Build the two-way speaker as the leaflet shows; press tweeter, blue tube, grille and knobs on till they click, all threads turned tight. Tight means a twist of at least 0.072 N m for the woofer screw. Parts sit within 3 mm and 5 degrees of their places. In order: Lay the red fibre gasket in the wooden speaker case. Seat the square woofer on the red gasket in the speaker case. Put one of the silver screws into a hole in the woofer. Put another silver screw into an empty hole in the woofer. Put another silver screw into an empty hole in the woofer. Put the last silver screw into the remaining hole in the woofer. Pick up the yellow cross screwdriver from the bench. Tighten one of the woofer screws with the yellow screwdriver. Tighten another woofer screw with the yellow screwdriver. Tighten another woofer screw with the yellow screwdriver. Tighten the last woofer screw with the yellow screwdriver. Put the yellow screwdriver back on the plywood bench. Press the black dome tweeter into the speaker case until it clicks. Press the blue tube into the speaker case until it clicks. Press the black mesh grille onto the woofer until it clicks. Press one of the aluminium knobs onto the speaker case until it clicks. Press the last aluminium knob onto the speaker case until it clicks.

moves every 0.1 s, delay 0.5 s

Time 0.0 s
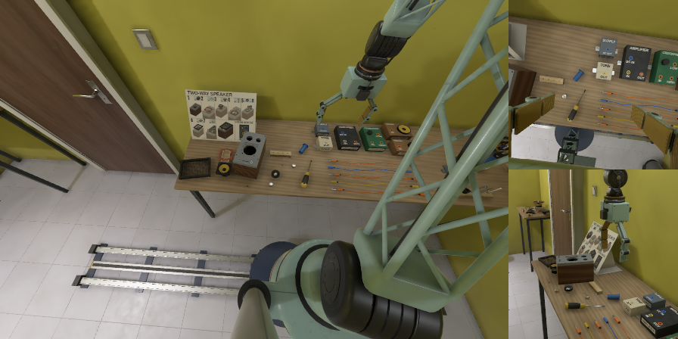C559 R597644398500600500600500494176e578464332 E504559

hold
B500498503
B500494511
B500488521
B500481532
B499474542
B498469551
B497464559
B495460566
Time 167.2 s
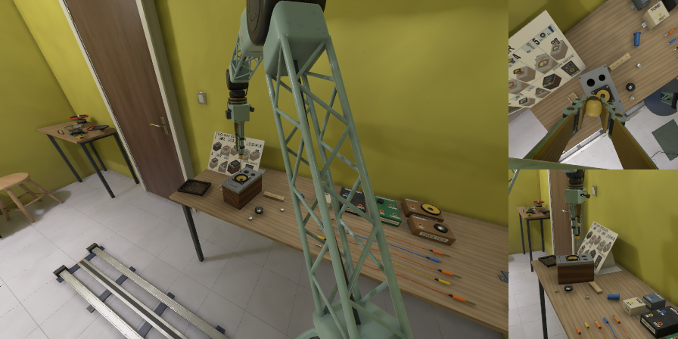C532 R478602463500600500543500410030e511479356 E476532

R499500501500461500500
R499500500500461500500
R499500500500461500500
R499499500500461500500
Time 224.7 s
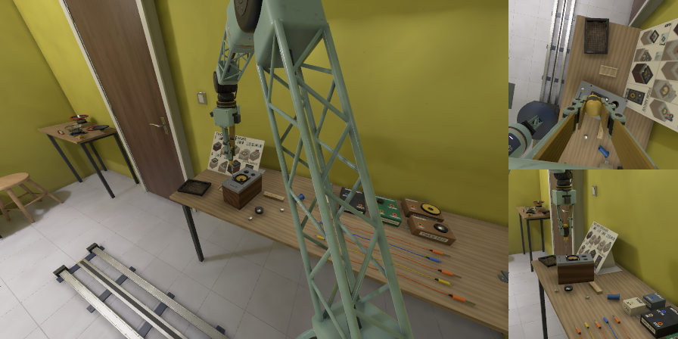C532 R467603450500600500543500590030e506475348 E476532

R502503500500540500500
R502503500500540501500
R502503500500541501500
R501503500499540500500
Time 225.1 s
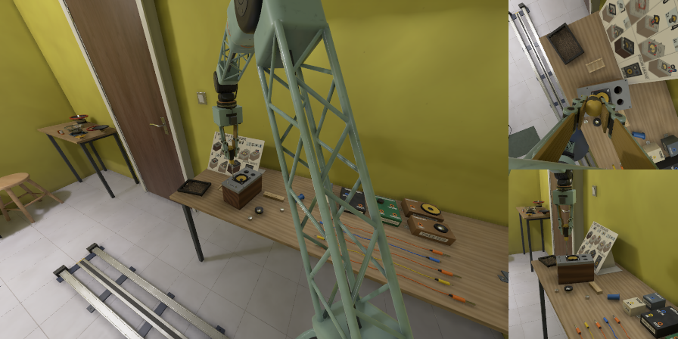C532 R467603451500600500587500549030e507475349 E476532

R501503500499540500500
R501503499500540500500
R501503498500540500500
R501503499500540500500
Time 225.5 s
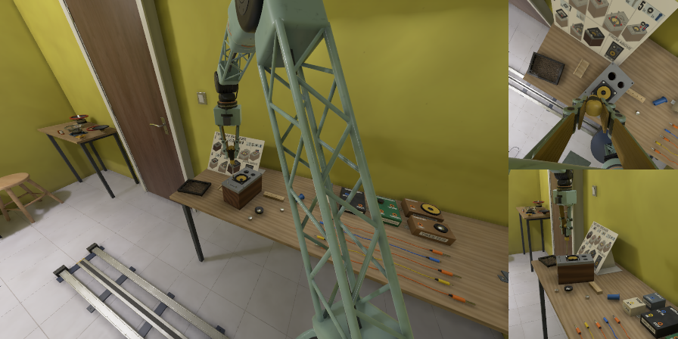C532 R468603451500600500600500490030e507475348 E476532

R501503499500540501500
R501503499500540501500
R500503499500540500500
R500503499500541500500
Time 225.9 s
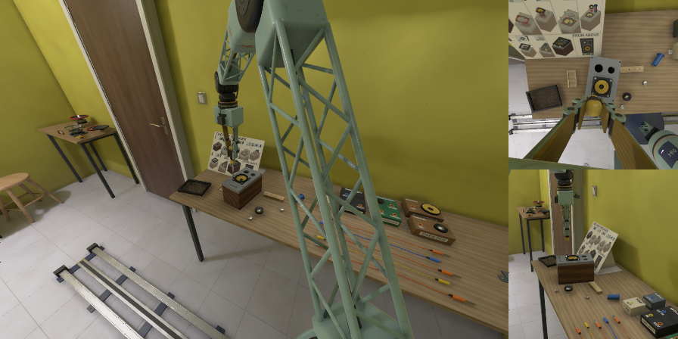C532 R468603451500600500576500435030e507475349 E476532

R500503499500540500500
R500503499500540501500
R499503499500540500500
R499503499500540500500
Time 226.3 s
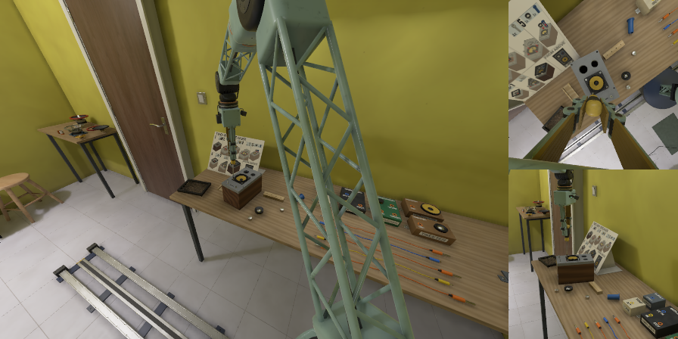C532 R469603450500600500525500403030e507474348 E476532

R499503499500540500500
R500503499500534501500
R500503500500518501500
hold
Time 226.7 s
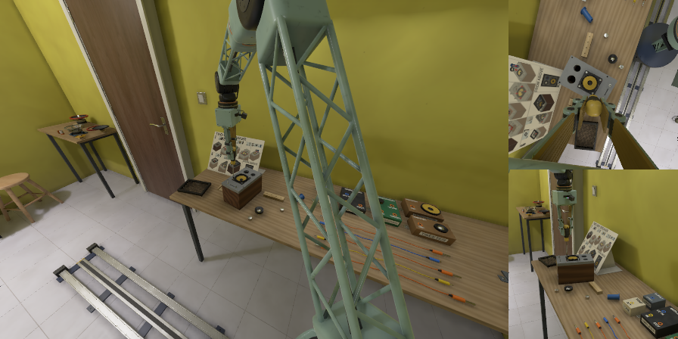C532 R469603449500600500464500407030e507474347 E476532

hold
R500503500500501500500
hold
hold
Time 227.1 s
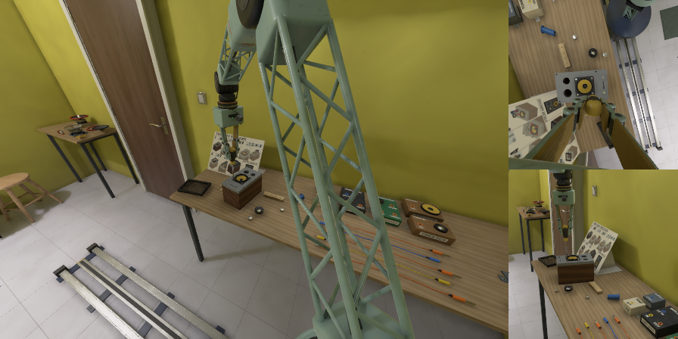C532 R468603449500600500422500437030e507473347 E476532

R500499500
R500495500
hold
R500498500500497500500
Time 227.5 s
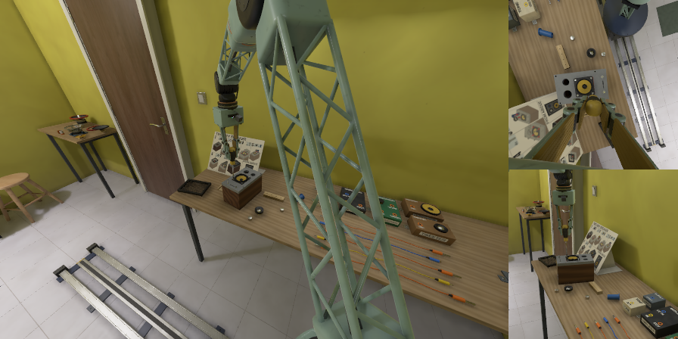C532 R468603449500600500421500439030e507474347 E476532

R501500501500483500500
R501499501500468500500
R501500501500462500500
R501500501500461500500
R501500502500461500500
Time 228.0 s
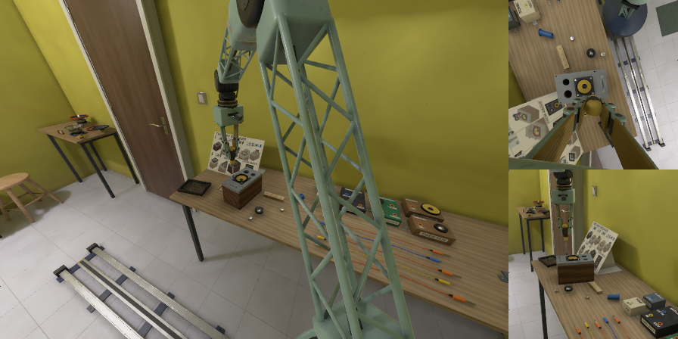C532 R468602449500600500421500439030e508473347 E476532

R500500502500461500500
R500500502500461500500
R500499501500461500500
R500499501500461500500
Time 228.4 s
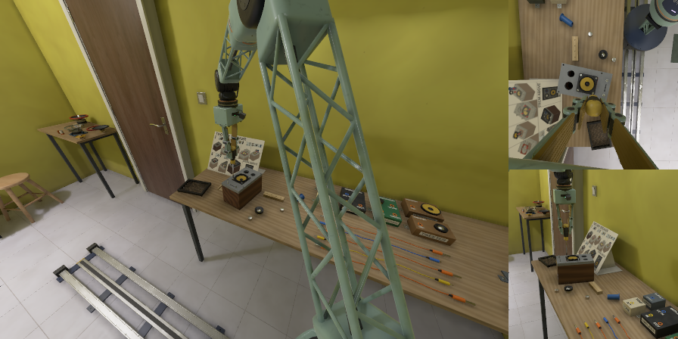C532 R469602449500600500452500412030e508473347 E476532

R499500501500461500500
R499500501500461500500
R499500501500461500500
R499500501500461500500
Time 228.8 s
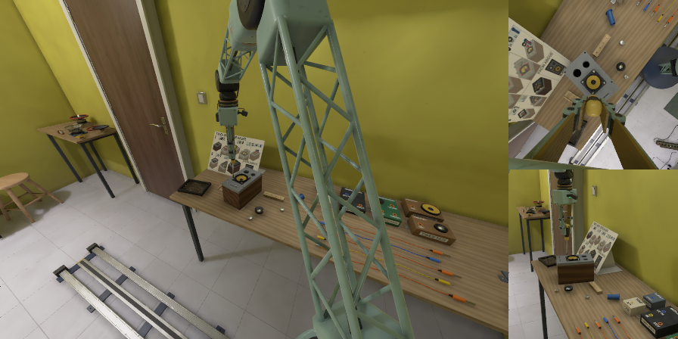C532 R469602450500600500511500401030e508474347 E476532

R499500501500460500500
R499500501500460500500
R499500501500461500500
R498500500500461500500
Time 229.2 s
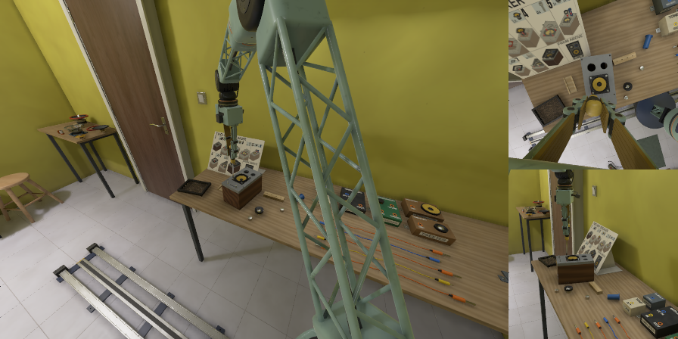C532 R468602450500600500560500420030e508474348 E476532

R498499500500461500500
R499499500501461500500
R499500499500461501500
R499500499500461501500
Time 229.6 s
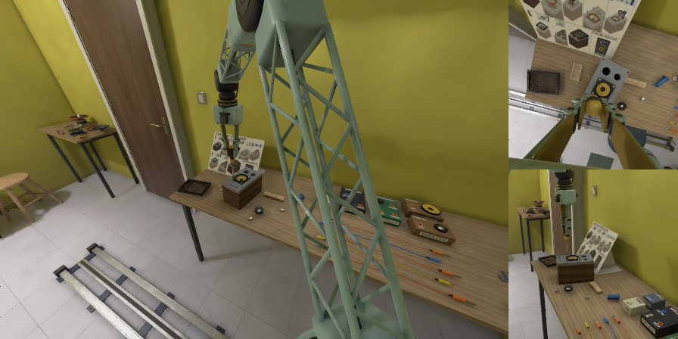C532 R468602451500600499597500477030e507475348 E476532

R499500499500461500500
R499499499500461500500
R499499499500461500500
R499500499500461500500
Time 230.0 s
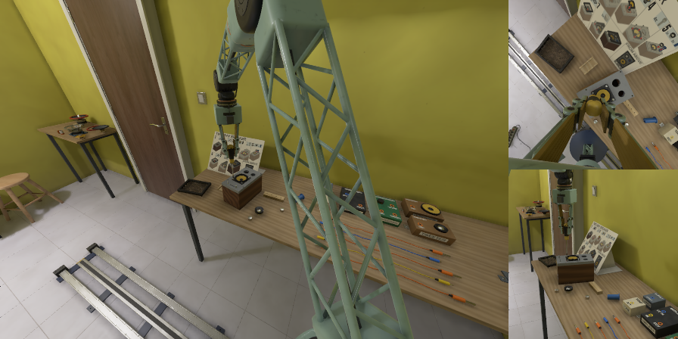C532 R467602451500600500593500537030e507475348 E476532

R499500498500461500500
R500500498500461500500
R500500498500460500500
R500500499500461500500
